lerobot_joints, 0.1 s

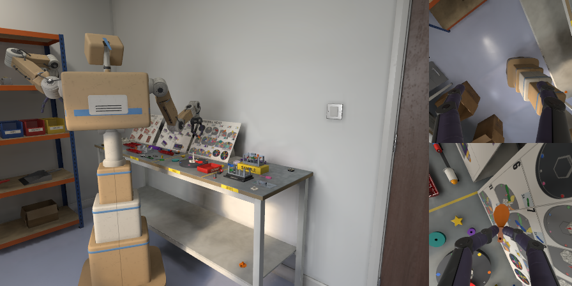R joints 22 18 41 93 -3 -108 44, 357 -596 160, 16 -15 -98, 6 -99 16, 5, tips 0 -11 145, 0 11 146. L joints 142 47 -124 114 -84 33 -122, 333 349 381, 0 0 -100, 0 -100 0, 126, tips 0 75 146, 0 -74 147. Torso joints 626. Base. Camera -1671 -97 501, 94 -29 -19, -30 -95 -1
{"right_j1.pos": 22.2, "right_j2.pos": 18.2, "right_j3.pos": 41.2, "right_j4.pos": 93.0, "right_j5.pos": -3.3, "right_j6.pos": -108.4, "right_j7.pos": 44.3, "right_grip.pos": 4, "right_thumb_x.pos": 0.0, "right_thumb_y.pos": -10.6, "right_thumb_z.pos": 145.3, "right_index_x.pos": 0.0, "right_index_y.pos": 10.9, "right_index_z.pos": 145.7, "left_j1.pos": 141.9, "left_j2.pos": 47.3, "left_j3.pos": -123.8, "left_j4.pos": 113.8, "left_j5.pos": -83.9, "left_j6.pos": 32.8, "left_j7.pos": -122.1, "left_grip.pos": 100, "left_thumb_x.pos": 0.0, "left_thumb_y.pos": 74.6, "left_thumb_z.pos": 146.0, "left_index_x.pos": 0.0, "left_index_y.pos": -74.0, "left_index_z.pos": 146.6, "t1.pos": 625.8, "forward.pos": 0.0, "left.pos": 0.0, "turn_left.pos": 0.0}

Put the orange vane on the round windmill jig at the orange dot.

{"right_j1.pos": 22.2, "right_j2.pos": 18.2, "right_j3.pos": 40.7, "right_j4.pos": 92.8, "right_j5.pos": -3.3, "right_j6.pos": -108.3, "right_j7.pos": 44.7, "right_grip.pos": 0, "right_thumb_x.pos": 0.0, "right_thumb_y.pos": -2.2, "right_thumb_z.pos": 141.4, "right_index_x.pos": 0.0, "right_index_y.pos": -2.6, "right_index_z.pos": 139.7, "left_j1.pos": 141.7, "left_j2.pos": 47.3, "left_j3.pos": -124.0, "left_j4.pos": 113.2, "left_j5.pos": -83.8, "left_j6.pos": 32.6, "left_j7.pos": -122.6, "left_grip.pos": 100, "left_thumb_x.pos": 0.0, "left_thumb_y.pos": 74.6, "left_thumb_z.pos": 146.0, "left_index_x.pos": 0.0, "left_index_y.pos": -74.0, "left_index_z.pos": 146.6, "t1.pos": 625.8, "forward.pos": -19.3, "left.pos": -4.9, "turn_left.pos": -1.6}
